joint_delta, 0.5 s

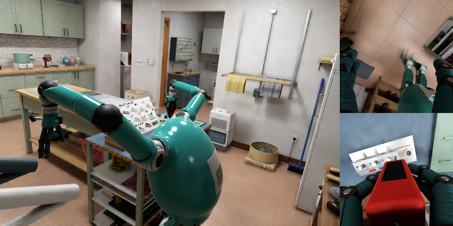R joints 98 124 -80 78 108 -92 81, 321 -682 1040, 6 -3 -100, -21 -98 2, 36, tips 0 -27 145, 12 25 146, -12 27 147. L joints 23 136 7 90 -45 95 -58, 398 425 1156, 0 0 -100, 35 -94 1, 126, tips 0 75 145, 12 -74 147, -12 -74 147. Torso joints 425. Base. Camera -337 1059 1597, 34 -89 -29, -92 -37 7

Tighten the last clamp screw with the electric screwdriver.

R496499491502504511499485t500526490i500482494m500480493 L498502502499501500501500 B500500500
